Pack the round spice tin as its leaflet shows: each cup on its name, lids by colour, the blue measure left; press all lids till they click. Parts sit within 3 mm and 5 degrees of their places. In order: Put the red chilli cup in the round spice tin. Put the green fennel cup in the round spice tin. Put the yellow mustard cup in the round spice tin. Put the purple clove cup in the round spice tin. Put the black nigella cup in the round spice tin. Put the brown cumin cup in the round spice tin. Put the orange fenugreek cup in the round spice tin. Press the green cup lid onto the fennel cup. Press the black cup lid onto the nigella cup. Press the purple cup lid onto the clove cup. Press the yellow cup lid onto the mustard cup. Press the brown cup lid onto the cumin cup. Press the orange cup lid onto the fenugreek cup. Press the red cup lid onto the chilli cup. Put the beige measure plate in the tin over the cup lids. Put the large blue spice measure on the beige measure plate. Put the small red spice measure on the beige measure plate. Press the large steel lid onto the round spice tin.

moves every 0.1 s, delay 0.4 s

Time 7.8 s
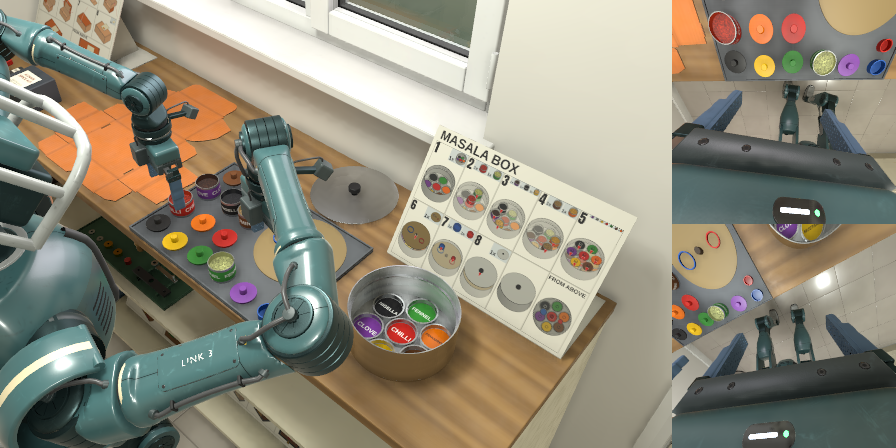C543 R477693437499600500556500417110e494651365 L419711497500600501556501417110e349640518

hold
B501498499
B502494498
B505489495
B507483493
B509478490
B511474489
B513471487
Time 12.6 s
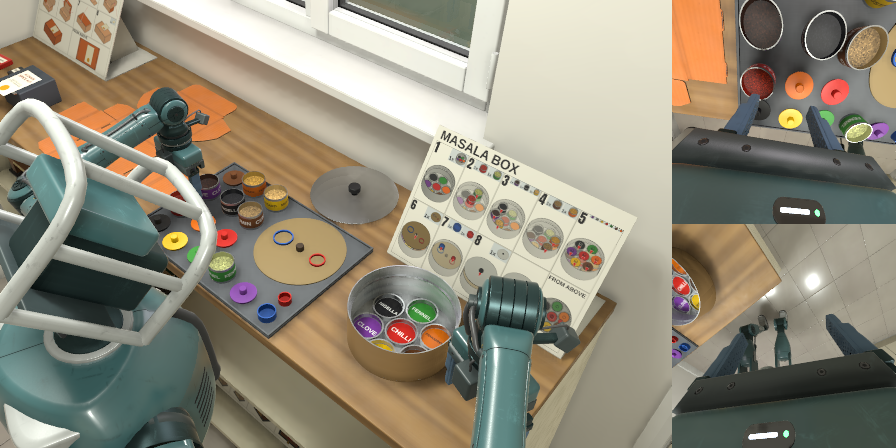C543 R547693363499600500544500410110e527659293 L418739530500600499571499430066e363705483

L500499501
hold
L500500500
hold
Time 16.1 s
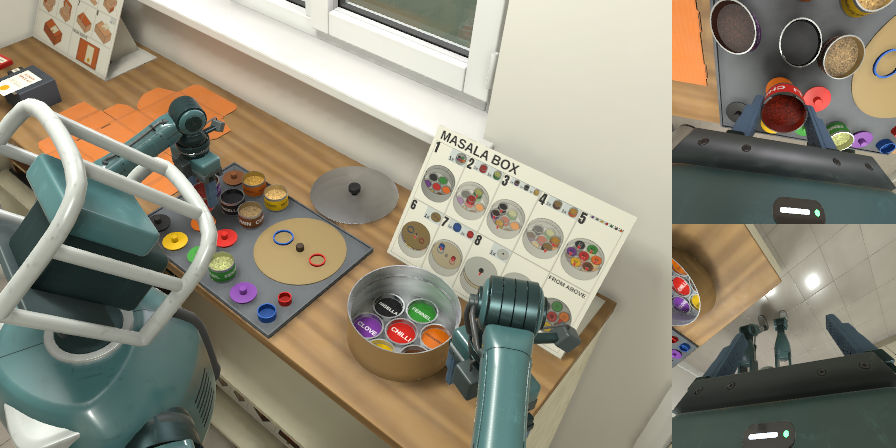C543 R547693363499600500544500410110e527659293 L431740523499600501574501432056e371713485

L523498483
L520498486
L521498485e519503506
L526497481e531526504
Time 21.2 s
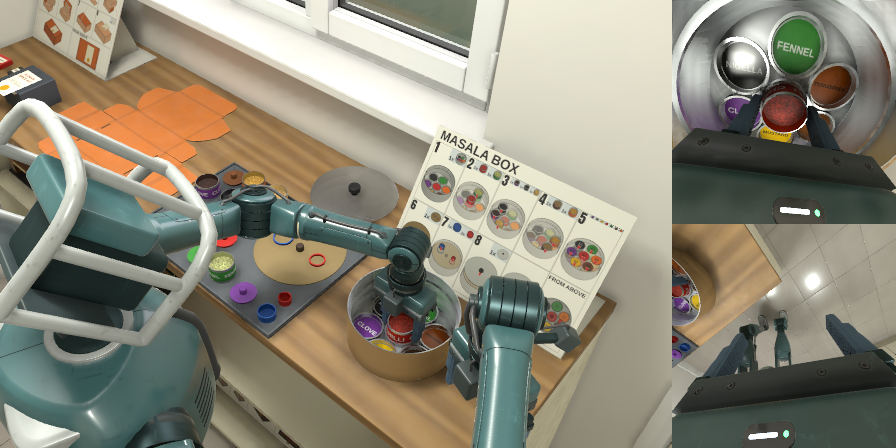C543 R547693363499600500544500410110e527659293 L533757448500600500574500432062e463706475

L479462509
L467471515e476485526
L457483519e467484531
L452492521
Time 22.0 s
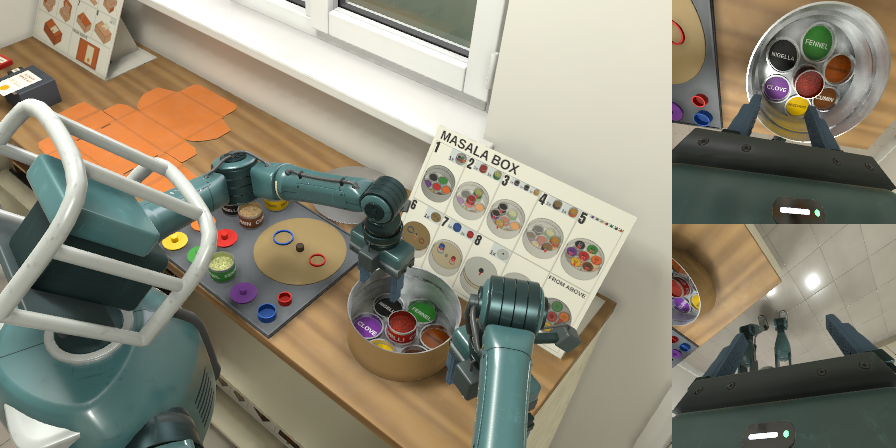C543 R547693363499600500544500410110e527659293 L519733454501600500574500432062e454694487

L450507521
L450507522
L450507521
L451507521
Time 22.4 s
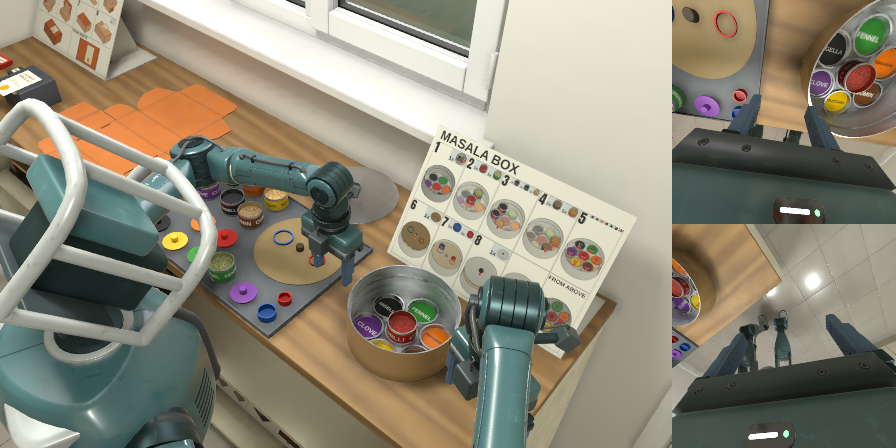C543 R547693363499600500544500410110e527659293 L497733463501600500574499433062e433695498

L451508521
L451510521
L453512520
L457514518
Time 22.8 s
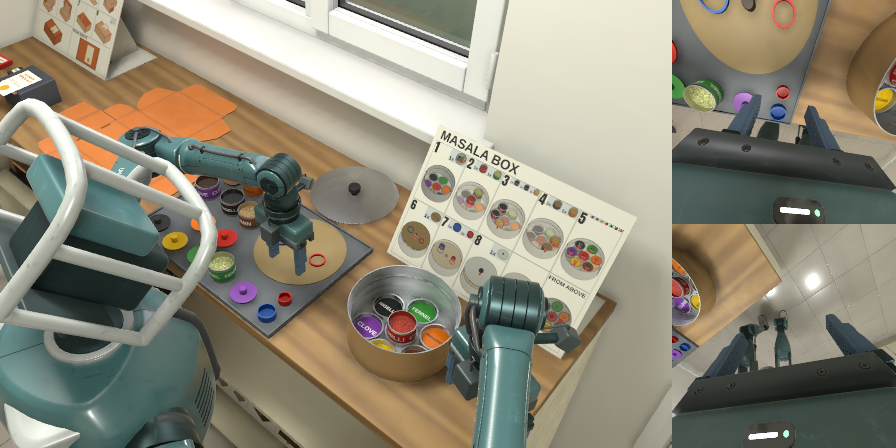C543 R547693363499600500544500410110e527659293 L475736472501600500574499433062e407692502

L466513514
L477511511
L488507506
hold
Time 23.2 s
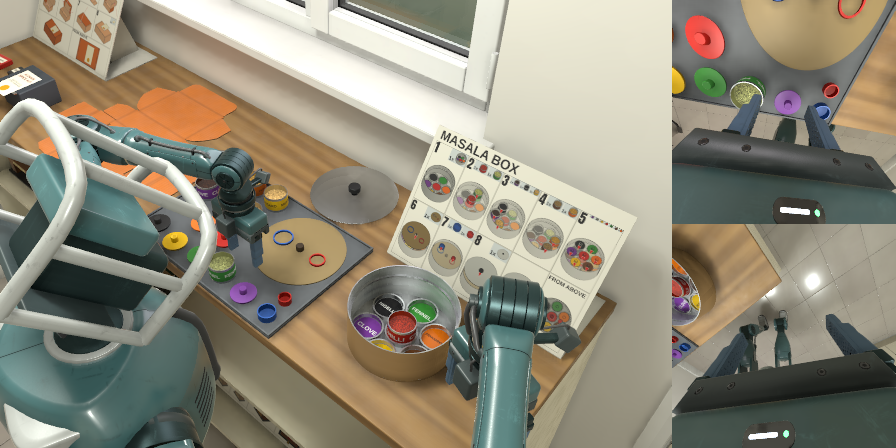C543 R547693363499600500544500410110e527659293 L456740480501600500574499433062e380682497

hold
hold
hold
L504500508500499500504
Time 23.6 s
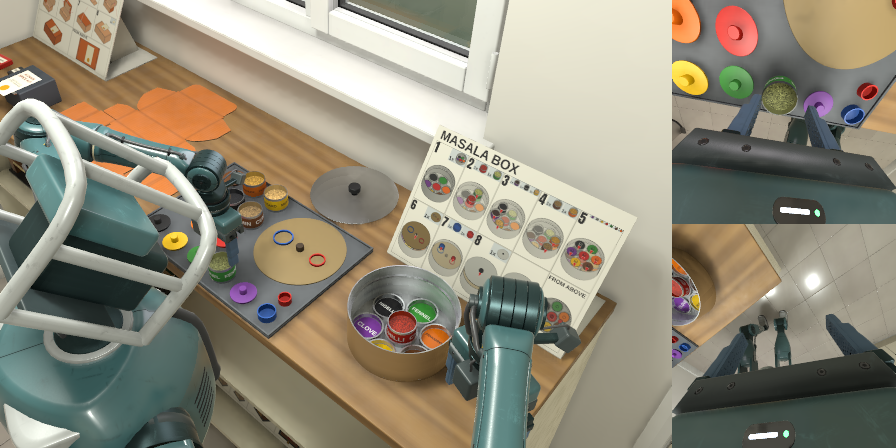C543 R547693363499600500544500410110e527659293 L443745486500600500574499433062e369675492

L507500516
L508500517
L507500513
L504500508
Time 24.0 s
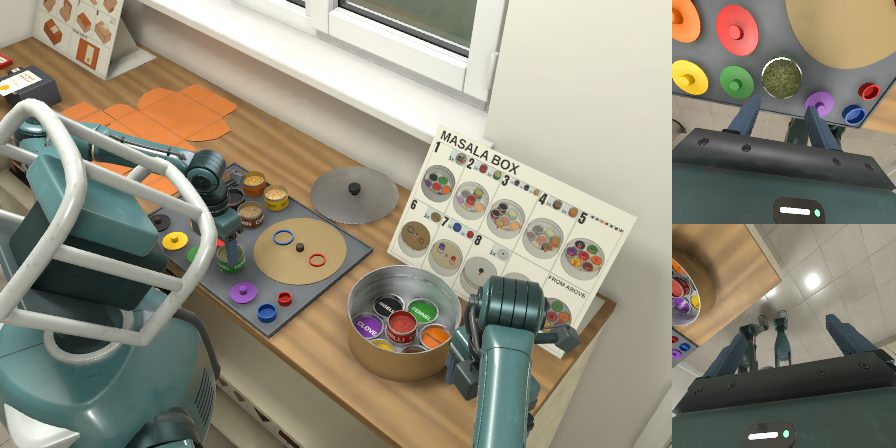C543 R547693363499600500544500410110e527659293 L443745486500600500574500433062e369675492

hold
hold
hold
L500512499
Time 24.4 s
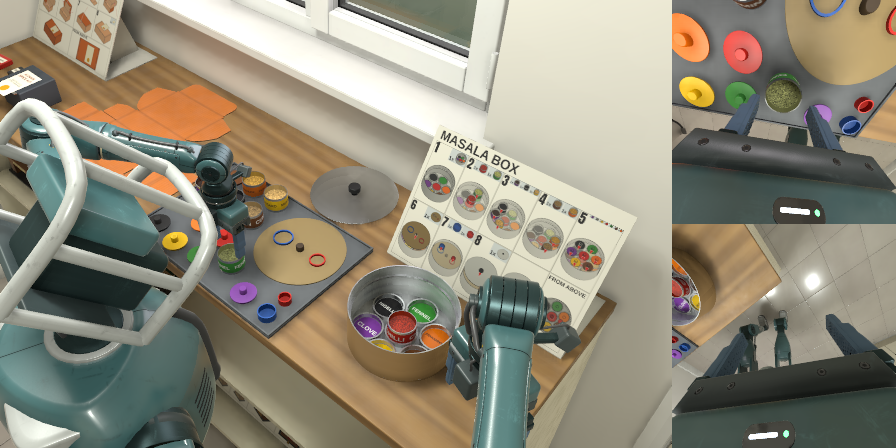C543 R547693363499600500544500410110e527659293 L446745492500600499575500434066e372677493

L500523500
L500523500
L500517500
L499511500
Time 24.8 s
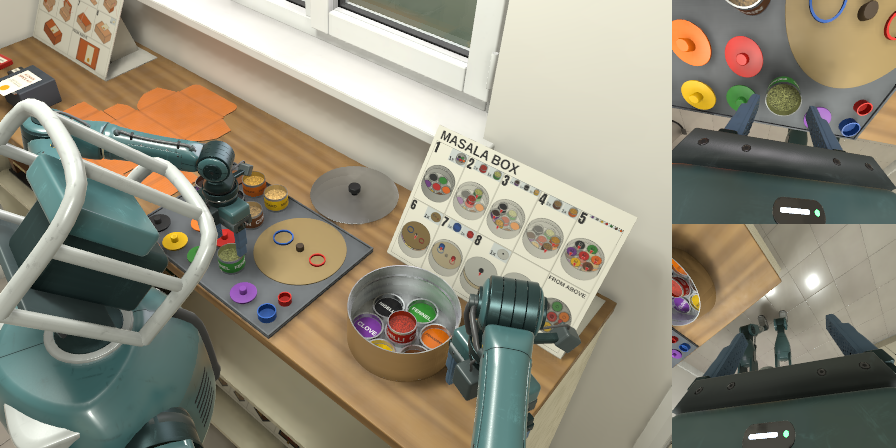C543 R547693363499600500544500410110e527659293 L446746493500600500575500434066e372677493

L500506500
hold
hold
hold
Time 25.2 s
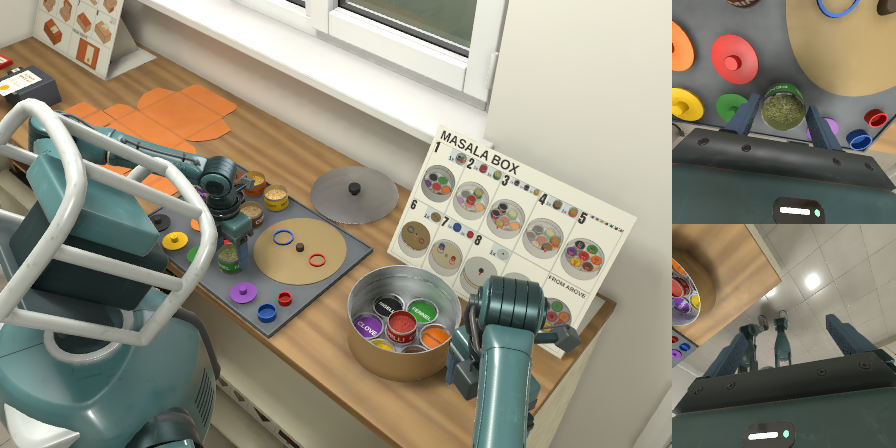C543 R547693363499600500544500410110e527659293 L446755493500600500575500434066e374679494

L500500500500500500485
hold
hold
hold
L501493499
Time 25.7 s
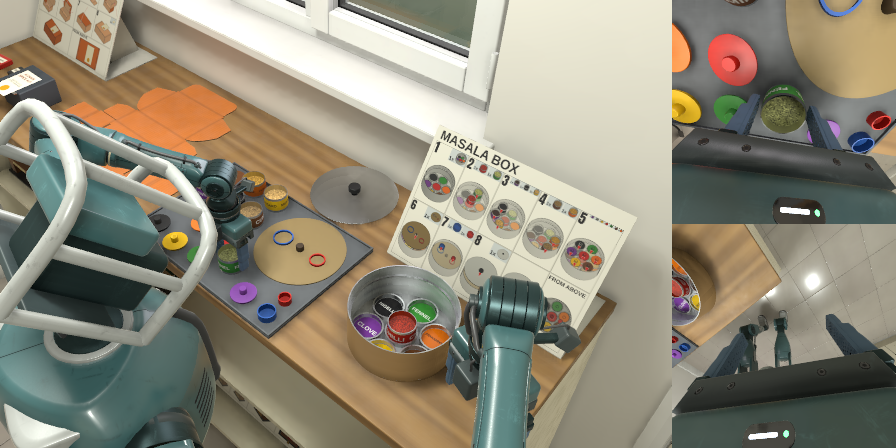C543 R547693363499600500544500410110e527659293 L446756493500600500575500434065e374679495

L504480499500500500494
L514471496
L526468492
L536472488
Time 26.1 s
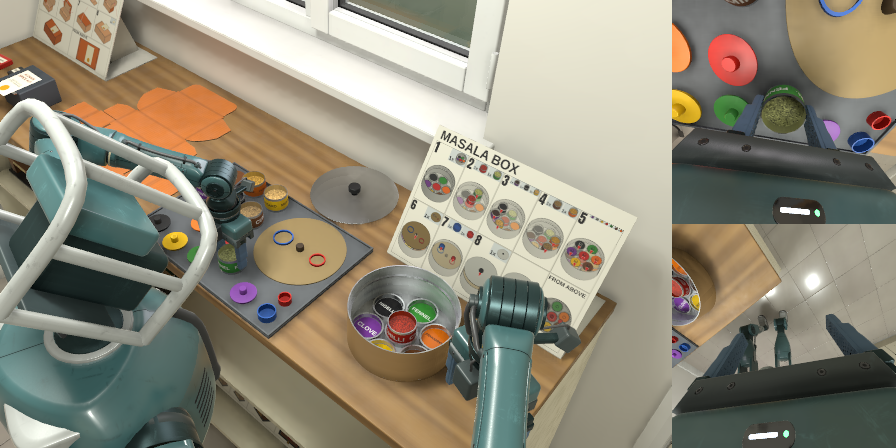C543 R547693363499600500544500410110e527659293 L446756493500600500575500434055e374679495

L543479486
L546485485
L548489484e554518509
L549490484e555512505
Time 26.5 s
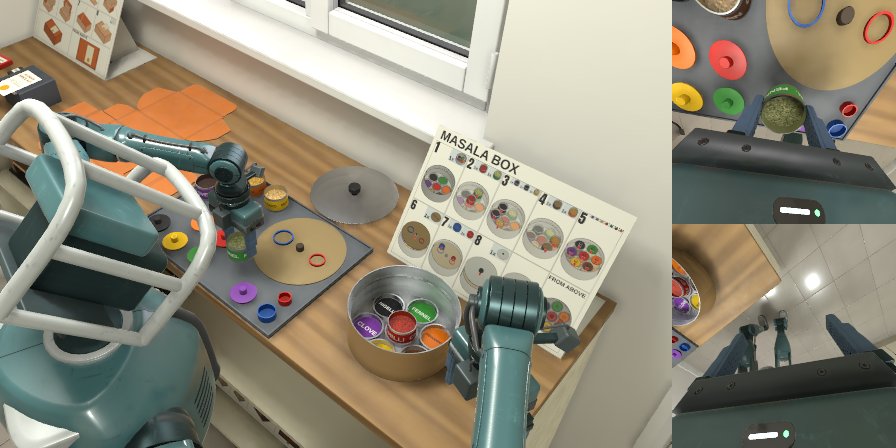C543 R547693363499600500544500410110e527659293 L454743490500600500575500434055e378681496

L549491484501501500500
L548492484
L548491483
L549491484
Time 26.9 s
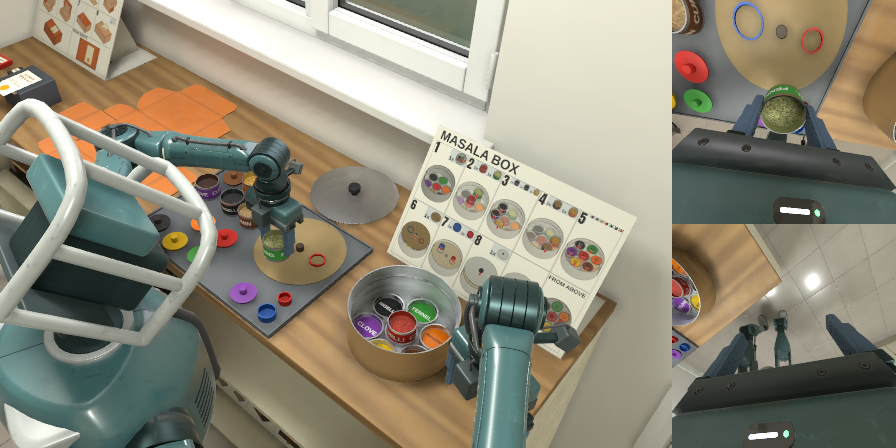C543 R547693363499600500544500410110e527659293 L475737483500600499575500434055e400691502

L549491484
L548492484
L548492484
L549493484
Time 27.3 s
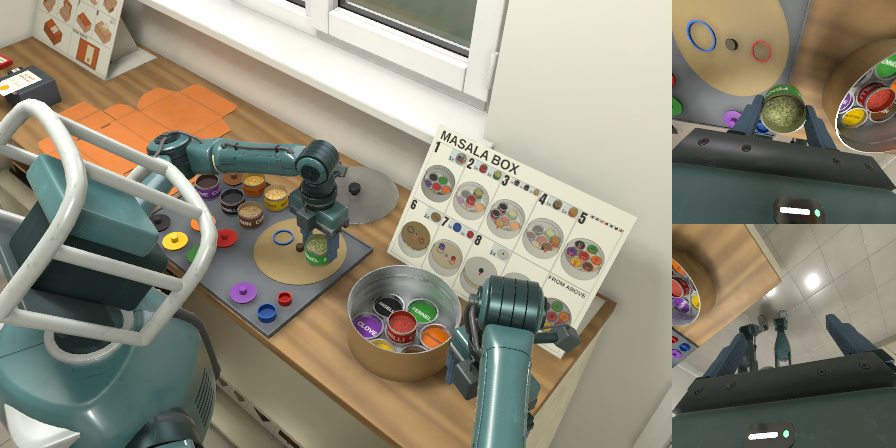C543 R547693363499600500544500410110e527659293 L496733476499600500574500433055e424695500

L549495484
L548500484
L546504485
L540506488
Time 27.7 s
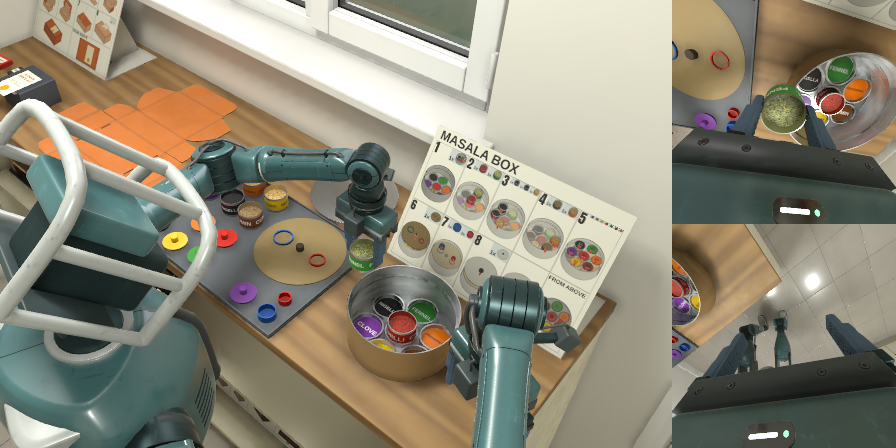C543 R547693363499600500544500410110e527659293 L518729469499600500574500433055e447694492

L529509491
L517507495
L507504499
hold
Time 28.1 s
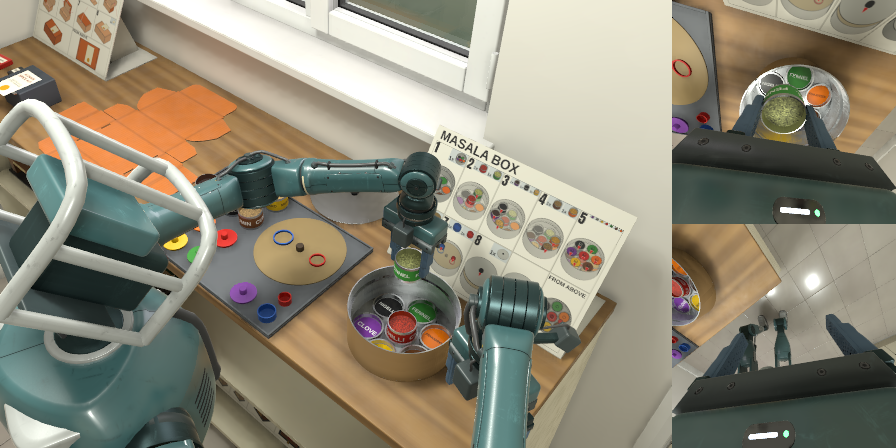C543 R547693363499600500544500410110e527659293 L538730462499600499574501433055e465691478

hold
hold
L500512500
L500526500
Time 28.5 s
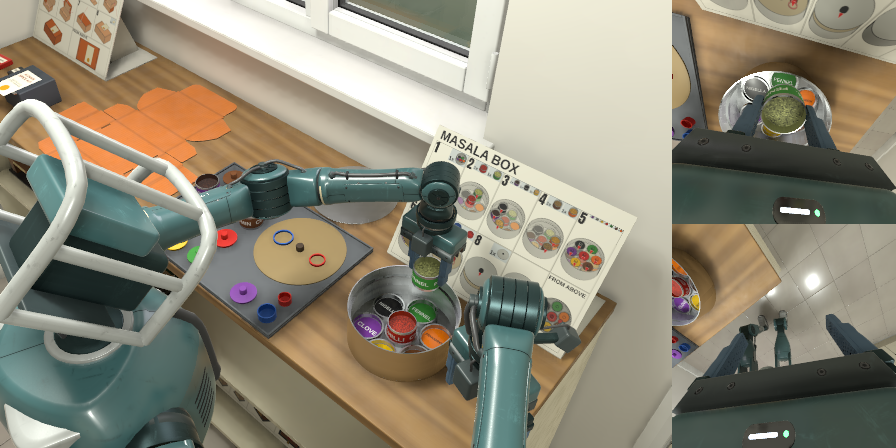C543 R547693363499600500544500410110e527659293 L545732460500600500574500433055e472690470

L500536500e496513501
L500539500e498515499
L500534500
L500527500
L500519500
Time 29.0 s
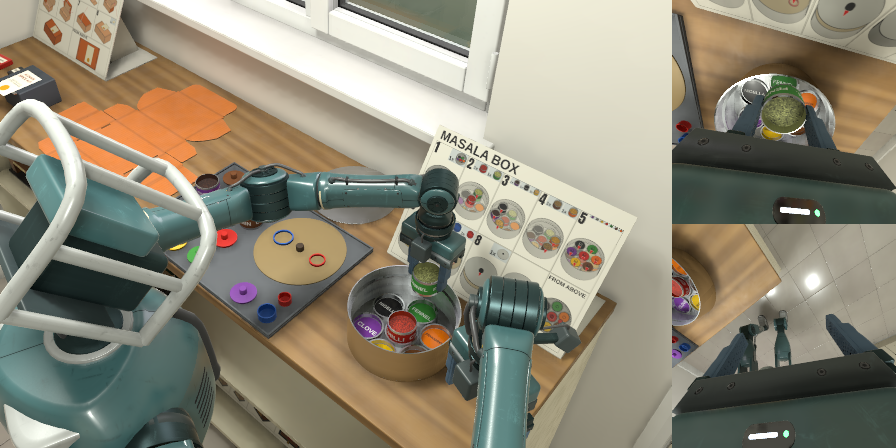C543 R547693363499600500544500410110e527659293 L545738461500600500574500433055e471693470

L500513500
L500509500
L500506500
hold
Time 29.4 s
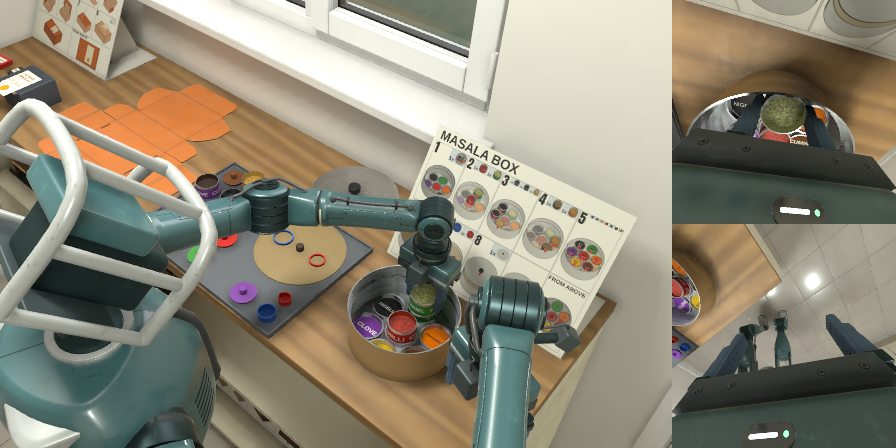C543 R547693363499600500544500410110e527659293 L545753461500600500574500433055e471699469

hold
L500501499500500500510
L500501499500500500506
hold
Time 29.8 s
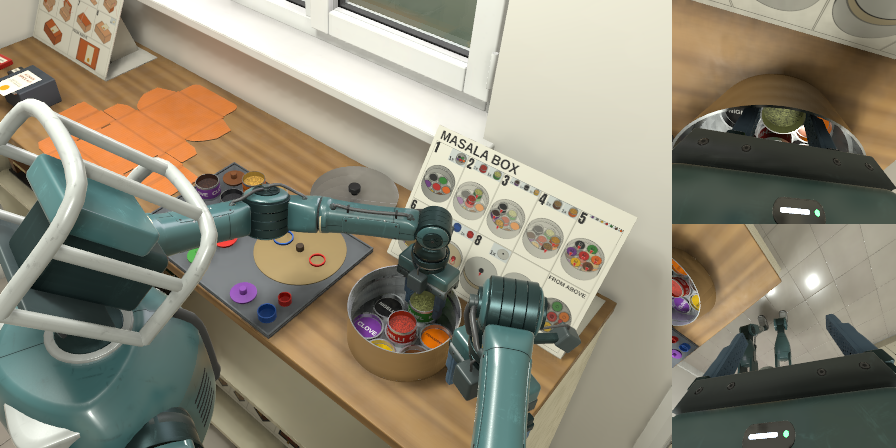C543 R547693363499600500544500410110e527659293 L545757461500600500574500433055e470701469

hold
L500492500
L500478500
L500464501
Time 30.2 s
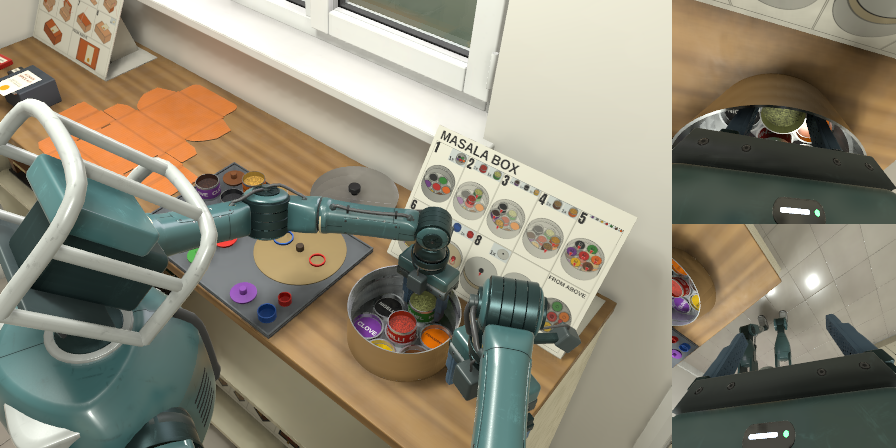C543 R547693363499600500544500410110e527659293 L545757461500600500574500433064e470701469

L500453501
L497452504e500475507
L492458509
L483469517
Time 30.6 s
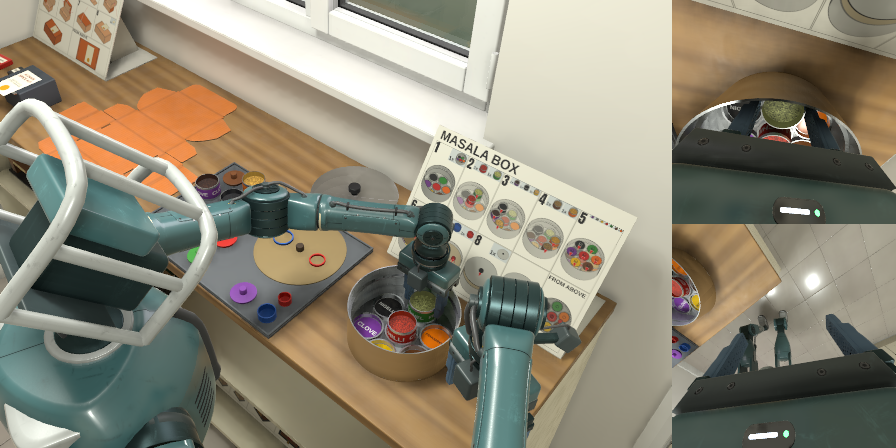C543 R547693363499600500544500410110e527659293 L545753461500600500574500433061e470699469

L474480527
L467491534
L464500537
L463505538
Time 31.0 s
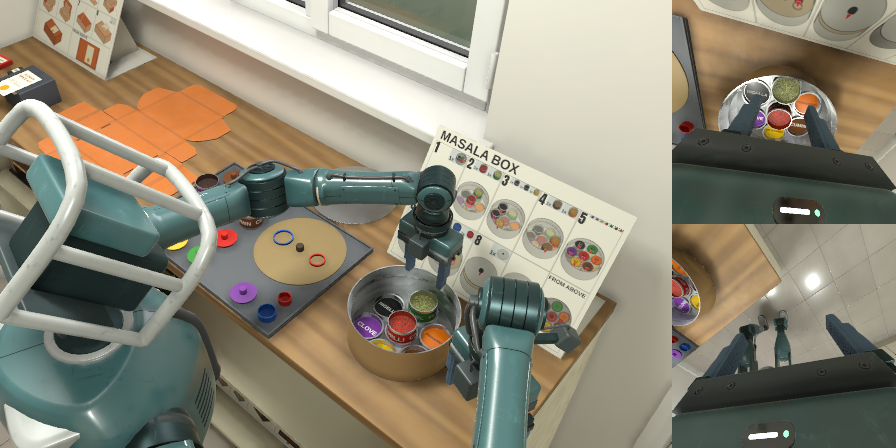C543 R547693362499600500544500410110e527659293 L543733462500600500574500433061e470690473

L463507539e461503526
L463507539
L463507538
L463508538
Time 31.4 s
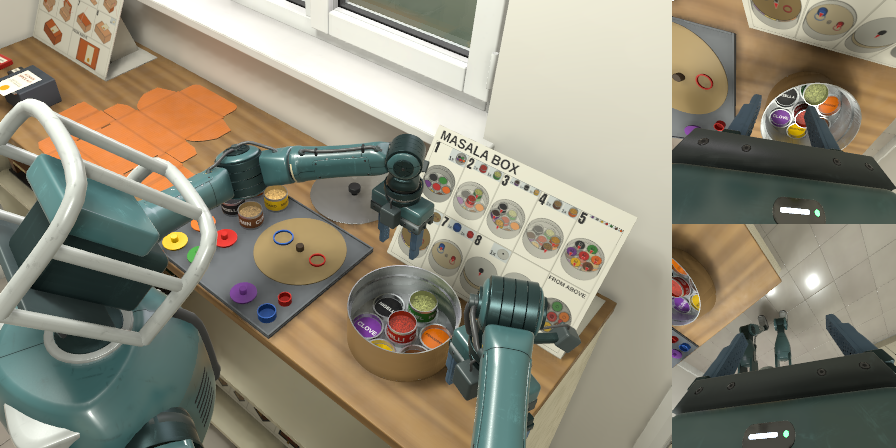C543 R547693363499600500544500410110e527659293 L530728476500600500574500433061e457690485

L463508539
L463507539
L463507539
L463508538
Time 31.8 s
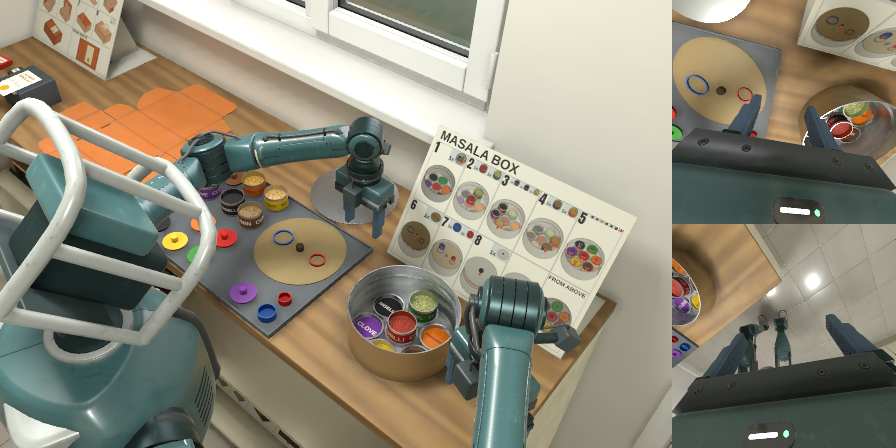C543 R547693363499600500544500410110e527659293 L515731491500600500574500433061e440692496

L463508538
L463509538e470493504
L463510538
L464511538
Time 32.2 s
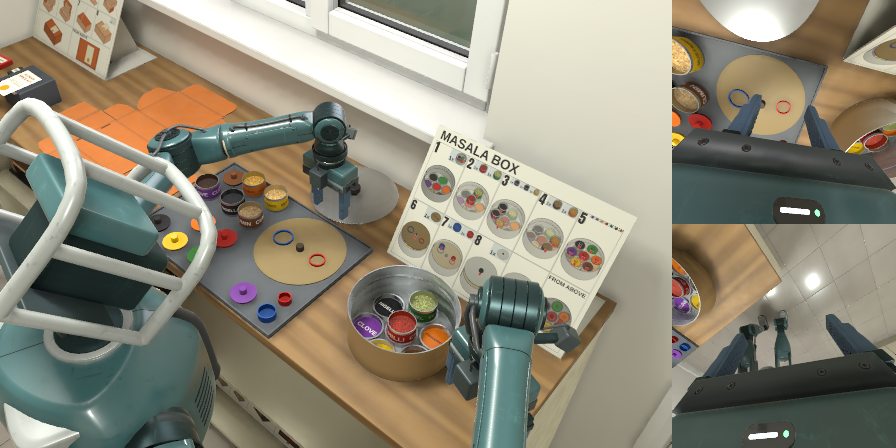C543 R547693363499600500544500410110e527659293 L496734510500600500574500433061e423693501

L466515536
L471515530
L478513522
L487509514
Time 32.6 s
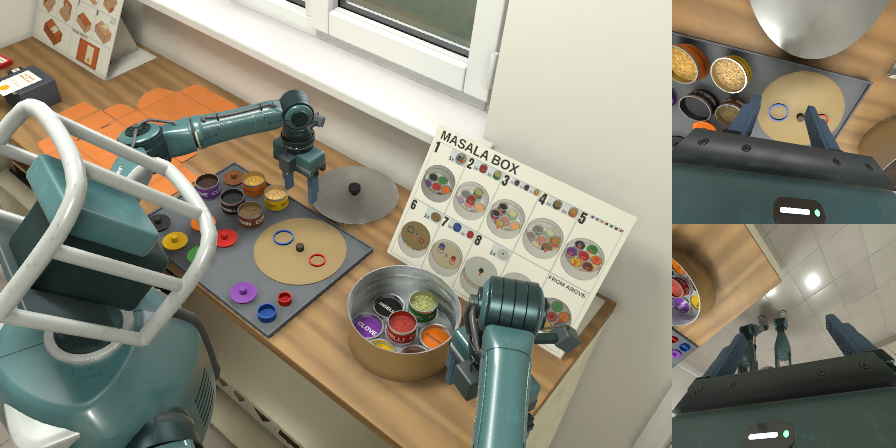C543 R547693363499600500544500410110e527659293 L482738525500600499574500433061e410691502

hold
hold
hold
L500500500
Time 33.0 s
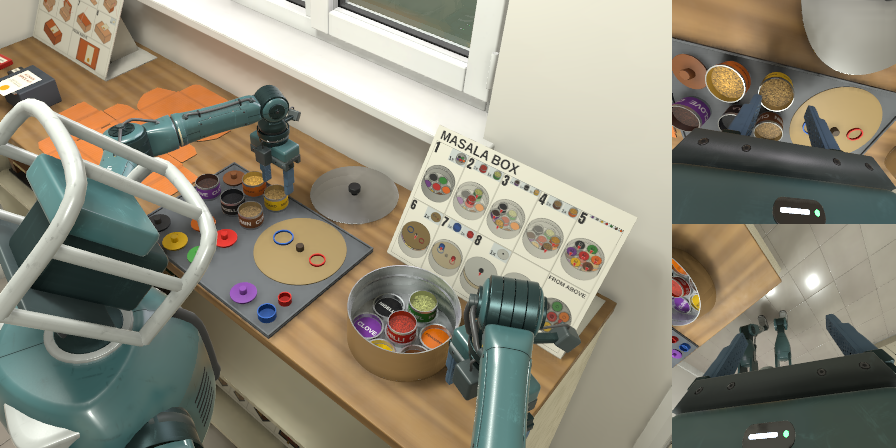C543 R547693363499600500544500410110e527659293 L467744540500600499574499433061e403691502

L500502500501500500505
L499512498
L499522497
L499522498
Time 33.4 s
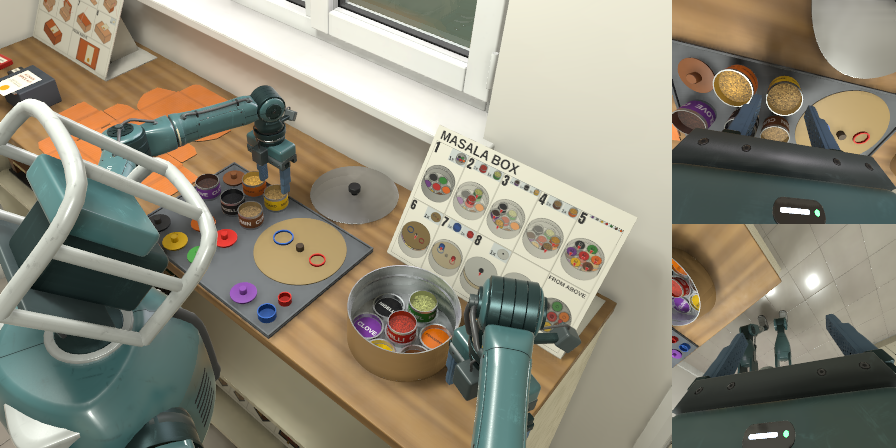C543 R547693363499600500544500410110e527659293 L466745541500600500574500433061e402691502

L500517499
L500511500
L500507500
hold
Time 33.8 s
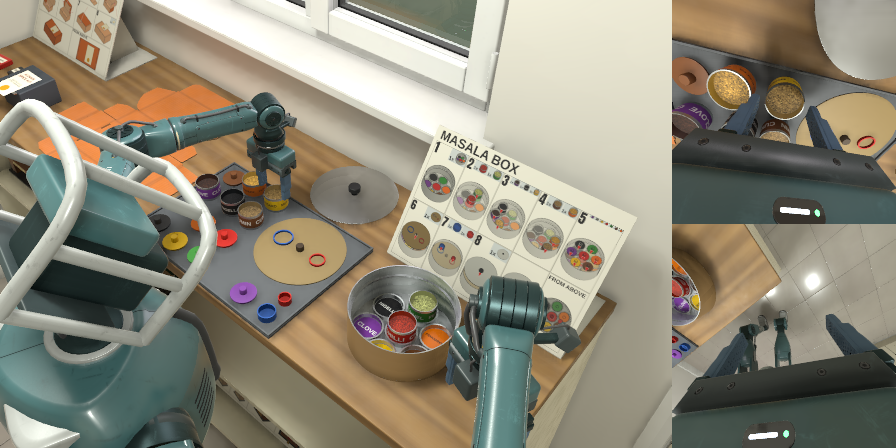C543 R547693362499600500544500410110e527659293 L465750541500600501574500433066e401692502

hold
hold
L500500500499500500484
hold
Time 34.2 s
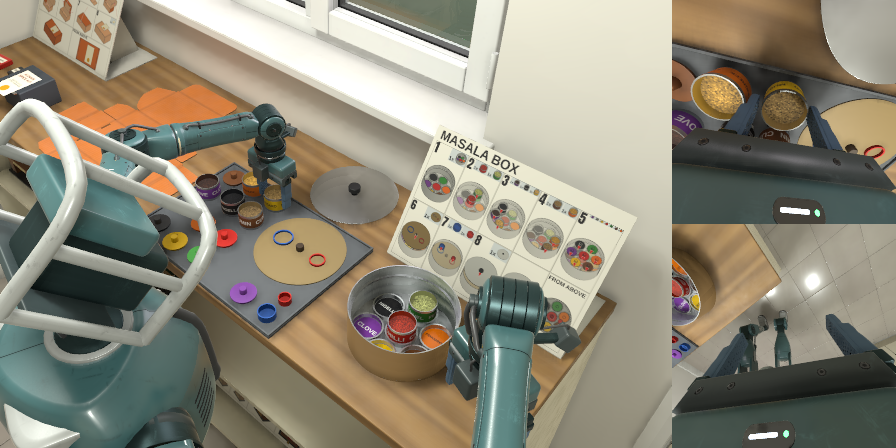C543 R547693363499600500544500410110e527659293 L465755541500600500574500433066e402693501

L500500500500500500500
L500499500
hold
L500500500500500500493
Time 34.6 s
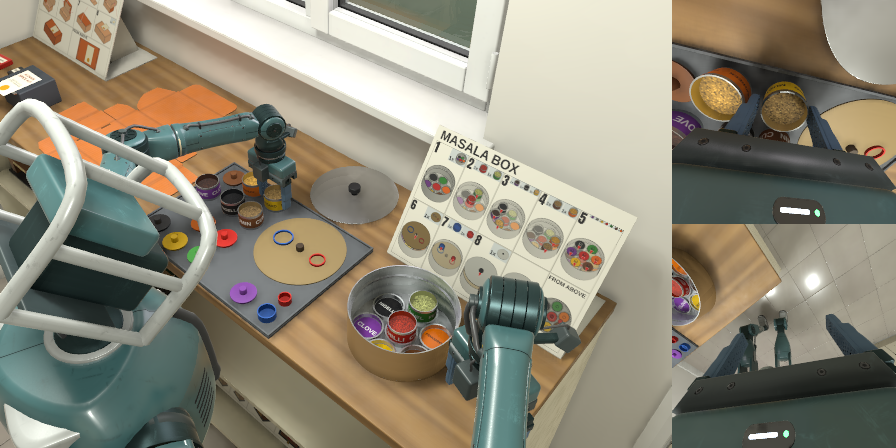C543 R547693363499600500544500410110e527659293 L465756541500600500574500433061e402694501

L501493499500500500504
L503479495
L507469487
L513468474
L519473464
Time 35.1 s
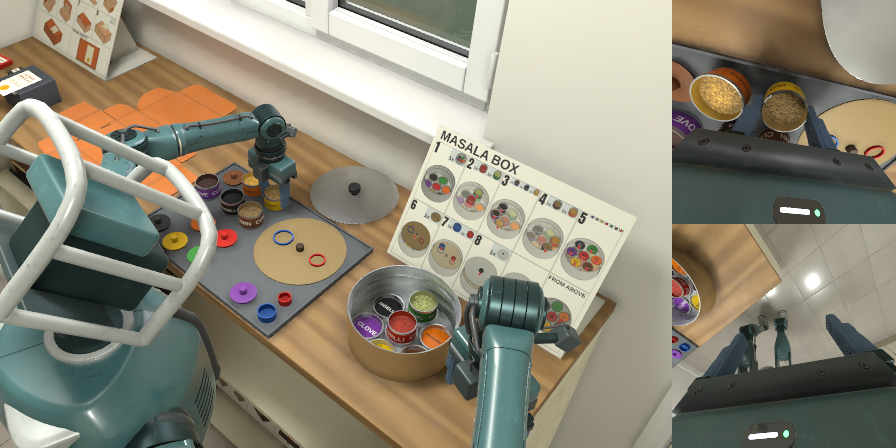C543 R547693363499600500544500410110e527659293 L465756541500600500574500433056e402694501

L522479458
L524485454e510498501
L524490453e514499501
L524492453
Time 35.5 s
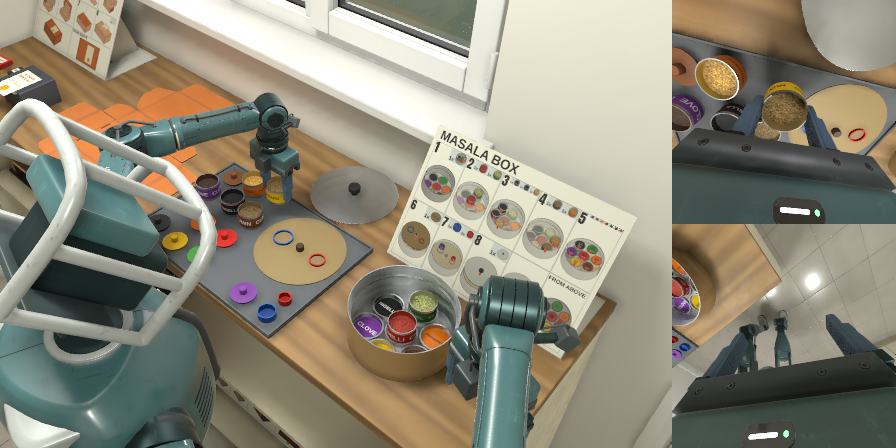C543 R547693363499600500544500410110e527659293 L469745534500600500574500433056e401691502

L524493453
L525492453
L525492453
L524492453
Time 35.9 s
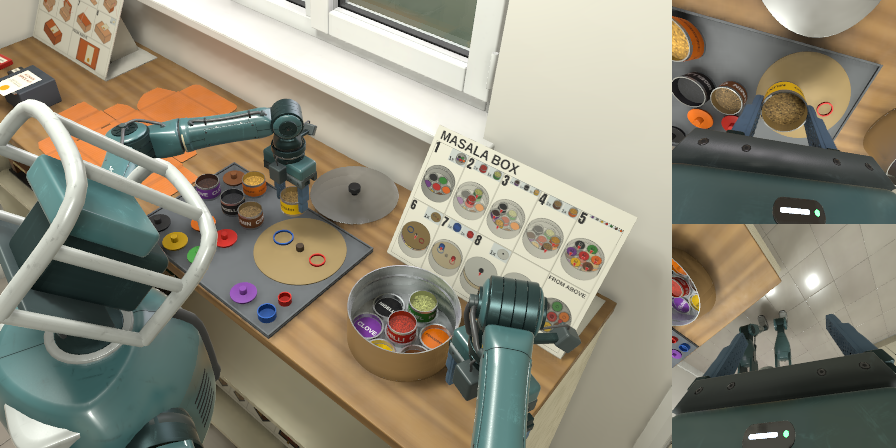C543 R547693363499600500544500410110e527659293 L479738515500600501574500433056e406690502

L524492453
L524492453e536501492
L524492453e537499490
L524492453e536495489
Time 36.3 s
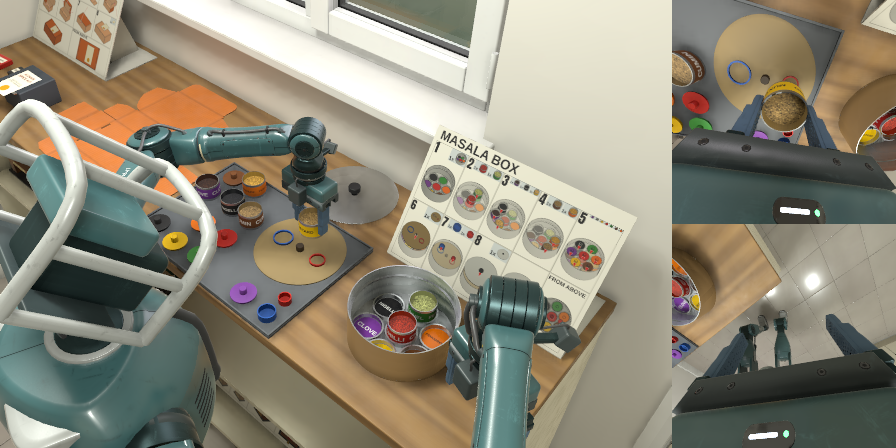C543 R547693363499600500544500410110e527659293 L490734494500600500574500433056e417693502

L524492453e537489487
L525494453e537492484
L525496452e537492481
L524500453e537489478
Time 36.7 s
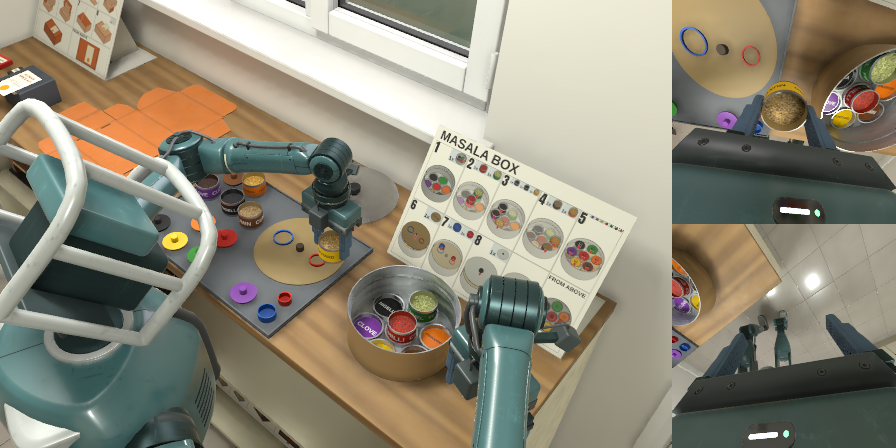C543 R547693363499600500544500410110e527659293 L501731474500600500574501433056e433694498

L523503455e534494476
L519506463e527501478
L515509472e520504482
L509508483
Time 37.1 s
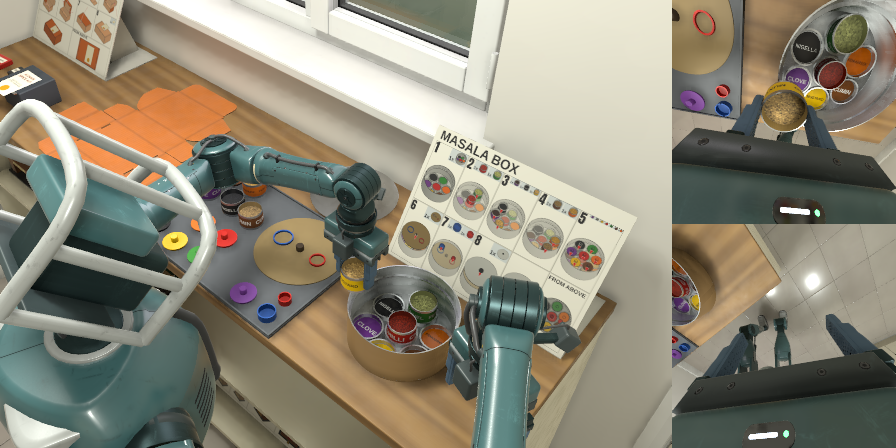C543 R547693363499600500544500410110e527659293 L512728453500600500574501433056e450690491

hold
L500500499
hold
hold
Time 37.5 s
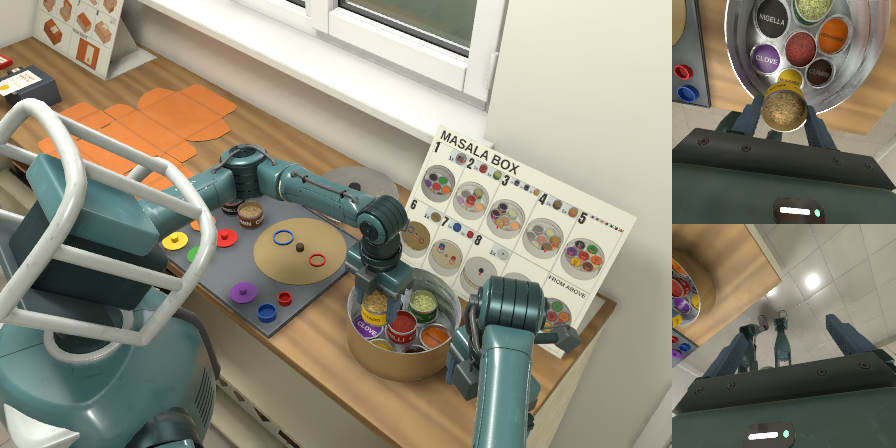C543 R547693362499600500544500410110e527659293 L520731436500600500574501433056e462689481

L501512500
L501526500
L501537500
L500540500
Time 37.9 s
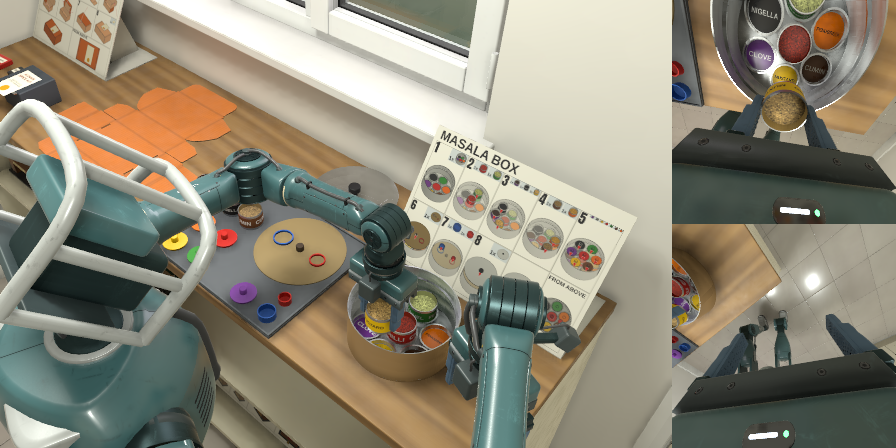C543 R547693363499600500544500410110e527659293 L521732434500600500574500433056e463689480

L500535500
L500526500
L500519499
L500513500
